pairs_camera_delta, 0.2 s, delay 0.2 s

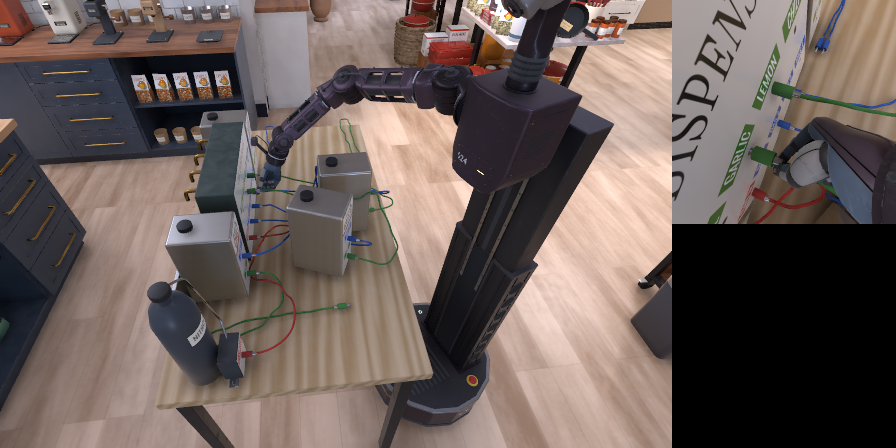R -260 -108 1225, -42 90 -11, -7 9 99, 0, tips 12 36 103, 14 41 104, 6 37 55, -8 33 49, -17 33 44. Base. Camera 1830, 0 -70 -71

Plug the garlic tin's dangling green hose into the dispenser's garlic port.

position x=-6 y=-1 z=-2 rotation rx=+0.0 ry=-0.1 rz=+0.1 thumb thumb_x=+5 thumb_y=+26 thumb_z=-14 index index_x=+6 index_y=-26 index_z=-17 middle middle_x=+0 middle_y=+1 middle_z=-2 ring ring_x=+0 ring_y=+1 ring_z=-2 little little_x=+0 little_y=+1 little_z=-1 | base forward=+0 left=+0 turn_left=+0.0
